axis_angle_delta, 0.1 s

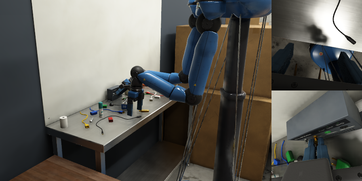R 608 -300 52, 76 15 -63, -33 -74 -58, 8. L 437 119 82, 7 -3 -100, -42 -91 0, 94. Base. Camera 277 1482 606, 11 -95 -28, -99 -11 0

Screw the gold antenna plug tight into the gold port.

right position: 0.0 0.1 -0.2; rotation: 0.92 -0.39 -0.03 17.2; gripper: 0.0
left position: 0.1 0.0 0.0
base: 0.0 0.0 0.0
